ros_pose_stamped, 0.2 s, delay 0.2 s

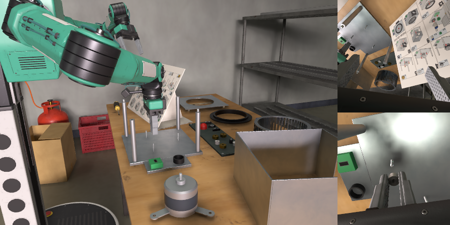R 434 -296 93, 0 -1 -100, 0 100 -1, 17. L 437 106 344, 22 -42 -88, 73 67 -14, 110. Base. Camera 251 -1157 439, 26 92 -30, 96 -28 -3
right_pose: {position: {x: 0.4343, y: -0.2957, z: 0.0931}, orientation: {x: -0.001, y: 1.000, z: -0.005, w: 0.002}}
right_gripper: {position: 0.0168}
left_pose: {position: {x: 0.4366, y: 0.1064, z: 0.3439}, orientation: {x: 0.375, y: 0.894, z: -0.158, w: 0.188}}
left_gripper: {position: 0.1100}
base: {forward: 0.0000, left: 0.0000, turn_left: 0.000}

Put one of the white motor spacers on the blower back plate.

right_pose: {position: {x: 0.4279, y: -0.2984, z: 0.0869}, orientation: {x: -0.001, y: 1.000, z: -0.004, w: -0.002}}
right_gripper: {position: 0.0129}
left_pose: {position: {x: 0.4377, y: 0.1066, z: 0.3434}, orientation: {x: 0.375, y: 0.894, z: -0.158, w: 0.187}}
